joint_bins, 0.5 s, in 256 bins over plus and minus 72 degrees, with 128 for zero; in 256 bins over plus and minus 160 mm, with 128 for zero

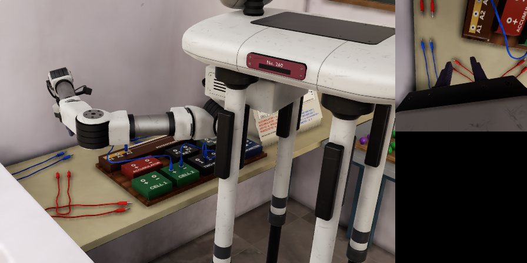R joints -61 90 86 91 79 84 49, 786 94 966, 5 -24 -97, -98 -20 0, 42. Torso joints 671. Base. Camera -440 1020 1676, 55 -72 -42, -79 -61 3

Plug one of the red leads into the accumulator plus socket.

105 101 127 130 136 89 108 98 128 128 128 128
